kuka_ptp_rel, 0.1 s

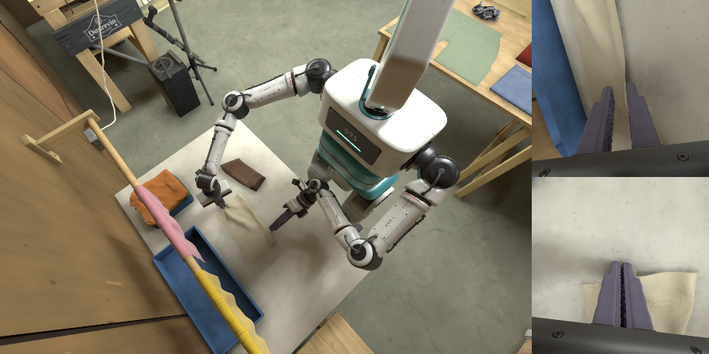R joints 71 33 -91 65 81 -75 -48, 549 -243 13, -3 1 -100, -99 15 3, 2. L joints 63 10 -116 108 3 -91 22, 438 -14 38, 79 -8 -61, -61 7 -79, 16. Torso joints 401. Base. Camera 611 214 1152, -24 -35 -91, -78 62 -4

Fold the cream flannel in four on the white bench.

R: PTP_REL {A1 0.00, A2 0.10, A3 -0.04, A4 0.36, A5 -0.15, A6 0.01, A7 0.30}
R: GRIP(0.3)
